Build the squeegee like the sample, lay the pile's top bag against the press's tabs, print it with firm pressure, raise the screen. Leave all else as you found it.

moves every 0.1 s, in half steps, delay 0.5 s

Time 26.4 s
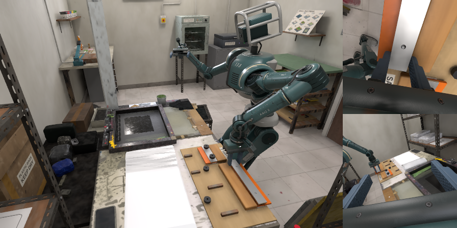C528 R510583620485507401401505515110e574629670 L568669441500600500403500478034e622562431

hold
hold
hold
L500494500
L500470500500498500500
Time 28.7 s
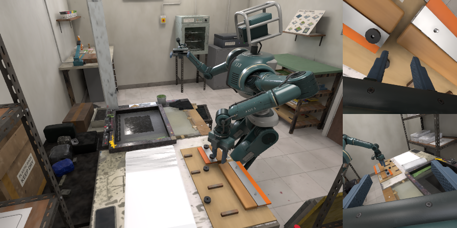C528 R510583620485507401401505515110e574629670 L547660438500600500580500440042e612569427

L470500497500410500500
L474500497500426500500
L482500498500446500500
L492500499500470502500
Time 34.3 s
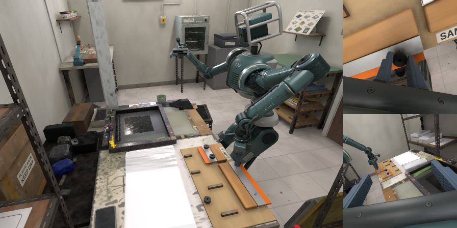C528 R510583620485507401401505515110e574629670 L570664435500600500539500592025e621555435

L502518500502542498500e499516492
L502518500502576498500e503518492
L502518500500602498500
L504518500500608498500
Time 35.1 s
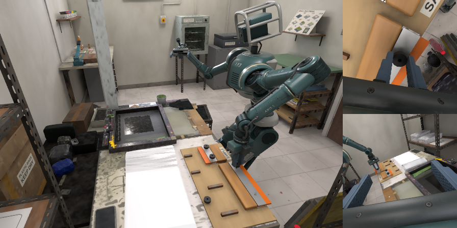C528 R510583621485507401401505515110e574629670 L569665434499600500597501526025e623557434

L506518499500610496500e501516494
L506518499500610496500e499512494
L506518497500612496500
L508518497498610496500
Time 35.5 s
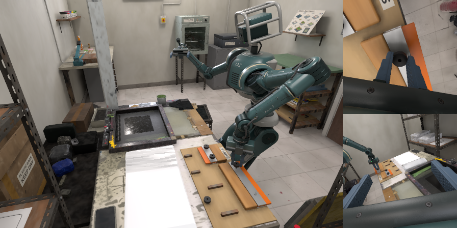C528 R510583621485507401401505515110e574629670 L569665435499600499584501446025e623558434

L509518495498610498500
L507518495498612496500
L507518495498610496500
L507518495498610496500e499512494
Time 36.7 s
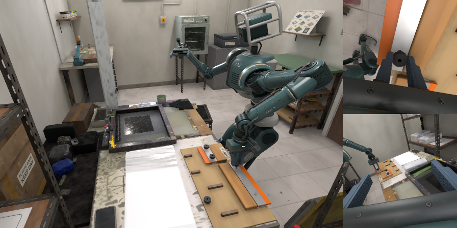C528 R510583621485507401401505515110e574629670 L569665435499600501400499495025e626561433

L501518492498588500500
L501518492498542500500
hold
hold
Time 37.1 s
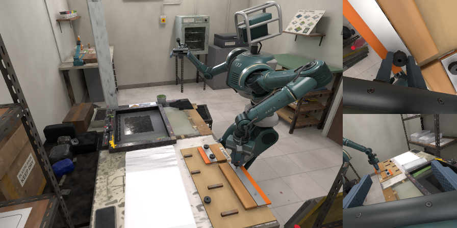C528 R510583621485507401401505515110e574629670 L570665436500600501437499578025e626561433

L499496492
L499478492500494500500
L502474498500468500500
L504482500500436500500
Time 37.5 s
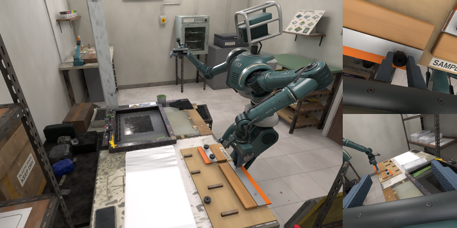C528 R510583621485507401401505515110e574629670 L570665436500600500472500596025e626562433

L504494500500414500500
L504500496500404500500
L506500499500398502500
L504500498500396502500
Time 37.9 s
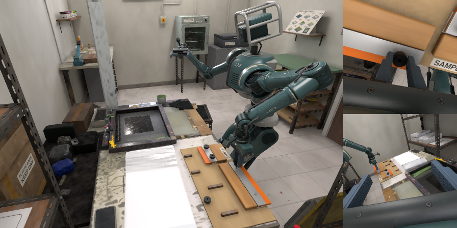C528 R510583620485507401401505515110e574629670 L570661434500600500462500593025e628560434

L504500498500398500500
L504500498500398500500
L506502499500396500500
L506502499500398500500
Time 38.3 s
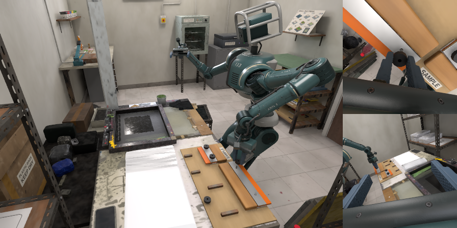C528 R510583620485507401401505515110e574629670 L571661434500600500416500555025e628557435

L504500498500396500500
L504500498500396500500
L504500498500396500500
L504500498500396502500
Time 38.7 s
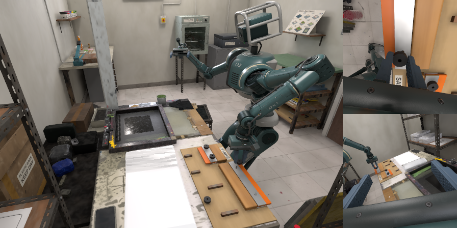C528 R510583620485507401401505515110e574629670 L572661434500600500405500470025e627555436

L504500498500398502500
L504500498500398500500
L506502499500396500500
L506502499500396500500
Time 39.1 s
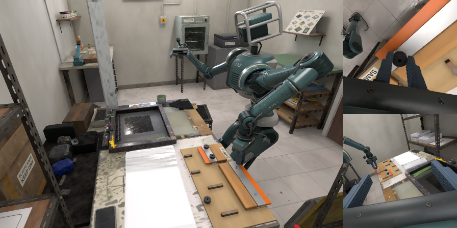C528 R510583620485507401401505515110e574629670 L573661433500600500446500416025e625552437

L504500498500396500500
L504500496500396500500
L504500498500398502500
L506500499500398502500
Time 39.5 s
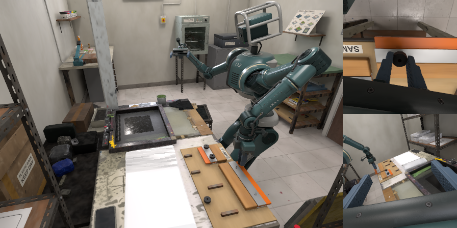C528 R510583620485507401401505515110e574629670 L574661433500600500531500405025e622549439

L506500499500396500500
L504500498500396500500
L504500498500396500500
L504500500500398500500
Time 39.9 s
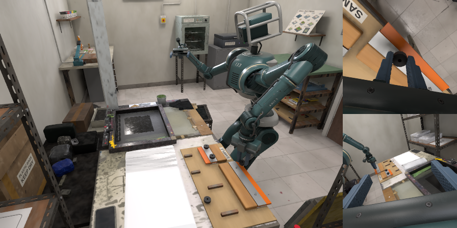C528 R510583620485507401401505515110e574629670 L575661432500600500584500446025e618545440

L504502500500400500500
L506502499500404500500
L504500498500418502500
L502500500500440502500
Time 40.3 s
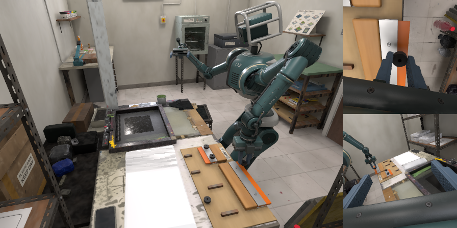C528 R510583620485507401401505515110e574629670 L576661432500600500595500532025e613541443

L502500500500468500500
hold
hold
L498500500500500500500
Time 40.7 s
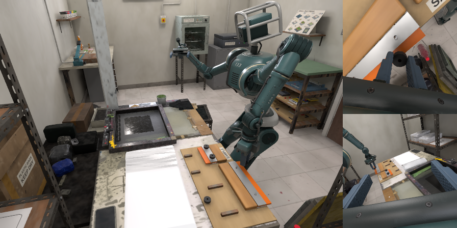C528 R510583620485507401401505515110e574629670 L577661432500600500551500586025e606538445

hold
L500500500
hold
Le515504496
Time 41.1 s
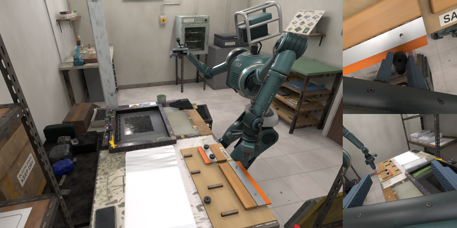C528 R510583620485507401401505515110e574629670 L577661432500600500539500592025e604537446

Le533512490
Le544518487
Le546522485
L500500498e548524485
Le550528486
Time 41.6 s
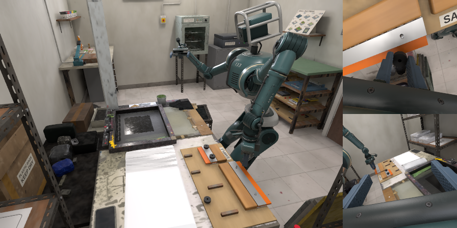C528 R510583620485507401401505515110e574629670 L577661432500600500538500592025e605538445

Le552534486
Le552536486
L500498500e552540488
L500498498498500500500e549542489
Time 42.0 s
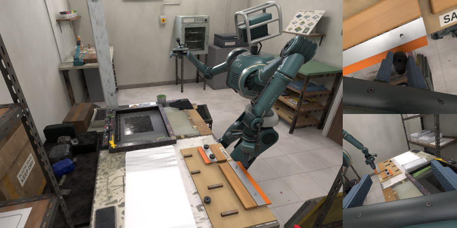C528 R510583620485507401401505515110e574629670 L577661432500600500539500592025e616542442

Le548546489
Le543550491
Le541552493
Le539554494
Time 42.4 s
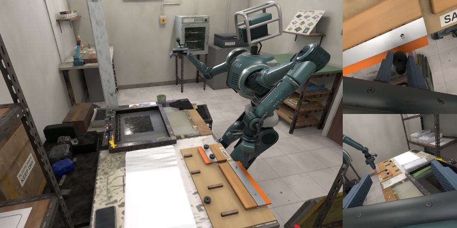C528 R510583620485507401401505515110e574629670 L577661432500600500539500592025e627550439

Le537556496
Le522538498
hold
hold
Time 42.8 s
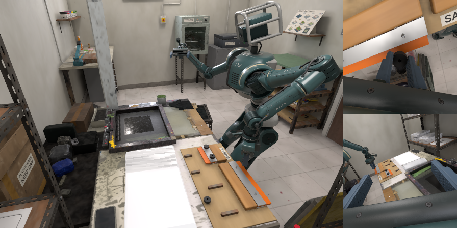C528 R510583620485507401401505515110e574630670 L577661432500600500539500592025e637561437

L481502506
L464504514
L464506514
L471506511
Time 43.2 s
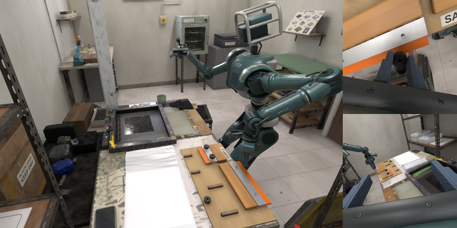C528 R510583620485507401401505515110e574630670 L577661432500600500539500592025e642569437

L483510506
L494514503500504500500
L500512502500526500500e498508496
L502510500500552500500e500508498
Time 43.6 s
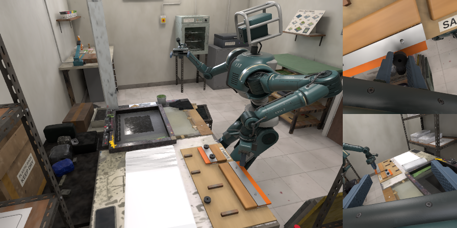C528 R510583620485507401401505515110e574630670 L572661434500600500539500592025e637571434

L500510500500566500500
L500510500500566500500
L500508500500546500500
L502508500500532500500
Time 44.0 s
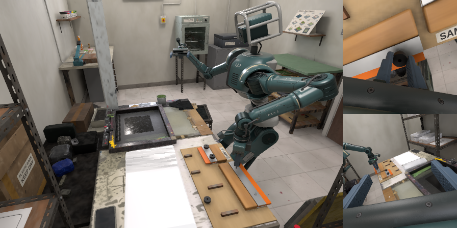C528 R510583620485507401401505515110e574629670 L569664435500600500542500591025e634572432

L502504500500556498500
L500502500500590498500e502502498
L500502500500606500500
L500502500500610500500
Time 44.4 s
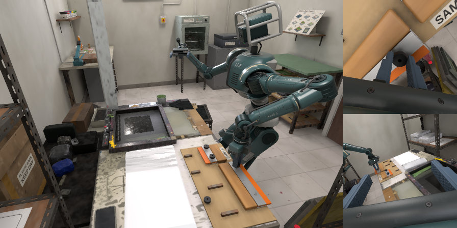C528 R510583620485507401401505515110e574630670 L569666435500600500580500560025e634572431

L502502500500612500500e498498502
L502502500500612498500
L502502500500612498500e498500500
L500502498500612498500
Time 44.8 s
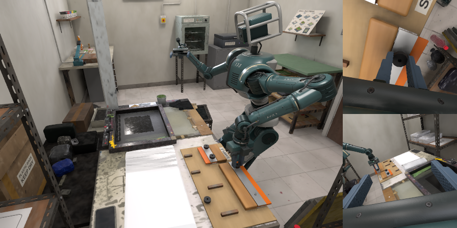C528 R510583620485507401401505515110e574629670 L570667435500600500599500515025e633572431

L500502498500610498500
L500502498498610498500e498502498
L500502498498610498500
L500502498498612498500
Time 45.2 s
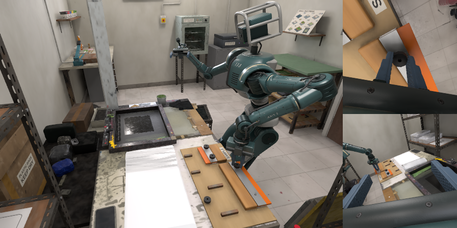C528 R510583620485507401401505515110e574630670 L570667435499600500569500428025e633571432

L500502498498610498500e498500500
L500502498498610498500
L500502498498612500500
L500502498500610500500e498500500
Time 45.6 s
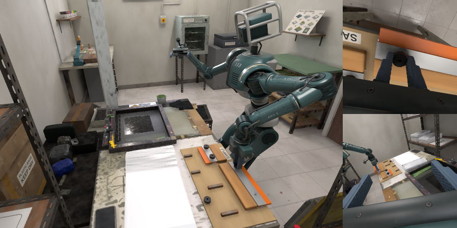C528 R510583620485507401401505515110e574629670 L570667435500600501493501400025e633571431

L498502498498610498500
L498502498498610498500
L498502498500612498500e500500498
L498502498500612498500
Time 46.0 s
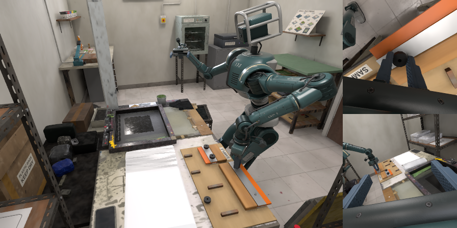C528 R510583620485507401401505515110e574630670 L570667435500600500421500439025e633570432

L498502500498612498500
L498502500498610498500e500500498
L498502500498612498500
L498502500500604498500
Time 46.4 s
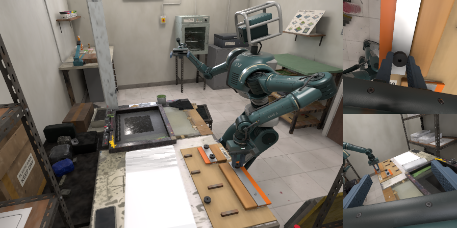C528 R510583620485507401401505515110e574629670 L570667435500600500400500508025e632571431

L498502500500564500500
L498502500498522500500
hold
hold
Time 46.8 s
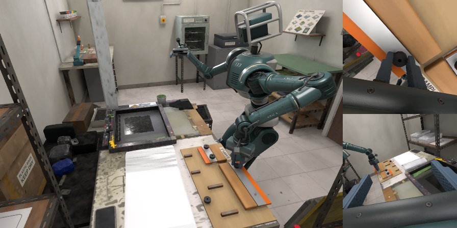C528 R510583620485507401401505515110e574629670 L570667435500600500449500586025e632570431

L500504500500452500510e500506500
L502506500500404500507
L502506500498386500500
L500502500498384502500e502504498
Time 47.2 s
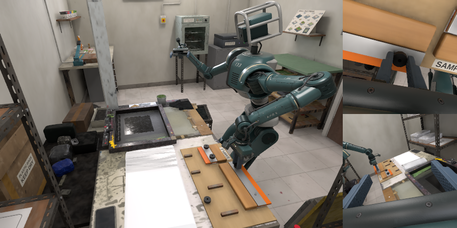C528 R510583620485507401401505515110e574629670 L570667435500600500475500597025e631570431

L500500500500384502500
L500500500500386502500
L500500500500386500500e502504500
L500498500500386500500
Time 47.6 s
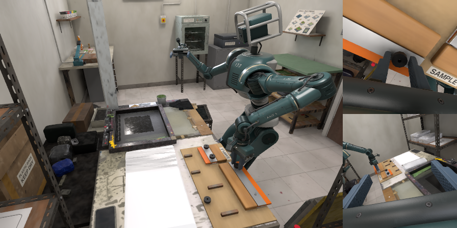C528 R510583620485507401401505515110e574630670 L570668435500600500435500576032e631570431

L500500498500384500500
L500500500500386502500e502504500
L500500500500386502500
L500500500500386500500
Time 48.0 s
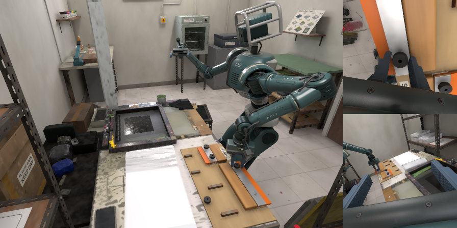C528 R510583620485507401401505515110e574630670 L570668435500600500401500488032e632571431

L500500500500386500500e502504498
L500500500500384502500
L500500500500384502500
L500500500500386500500e500502500
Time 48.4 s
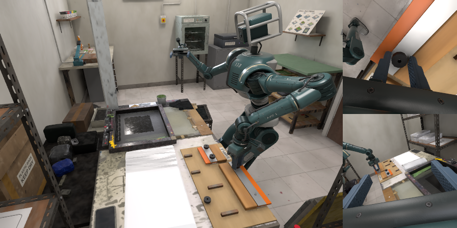C528 R510583620485507401401505515110e574630670 L570668435500600500437500423032e632571431

L498500500500386502500
L500500500500384502500e504506500
L502500500500386502500
L500500500500386502500
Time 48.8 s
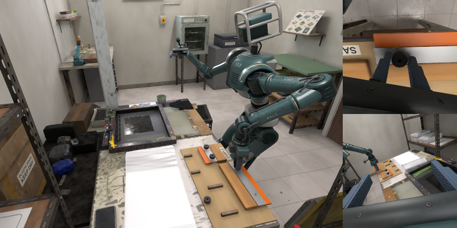C528 R510583620485507401401505515110e574629670 L570668435500600500529500404032e632572431

L500500500500386500500e504506498
L500500500502386500500
L500500500500386502500
L500500500500384502500
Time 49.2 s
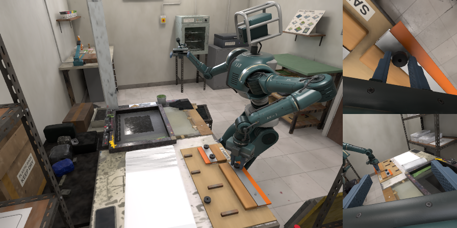C528 R510583620485507401401505515110e574629670 L570668435500600500587500451032e633573431

L500500500500384502500e504506500
L500500500500394500500
L500500500500434500500
hold
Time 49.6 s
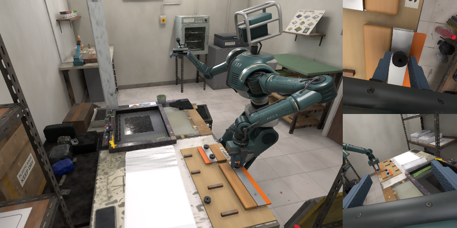C528 R510583620485507401401505515110e574629670 L570668435500600500590500545032e633573431

hold
hold
L500500500500550500489
L500500500500600500500e498500502
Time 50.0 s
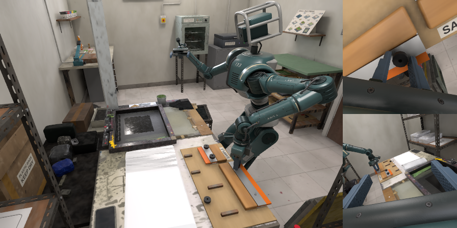C528 R510583620485507401401505515110e574629670 L570668435500600500538500593032e634574431

L500500502500616500500
L500500500500616498500e498500500
L500500500500616498500
L500500500500618500492
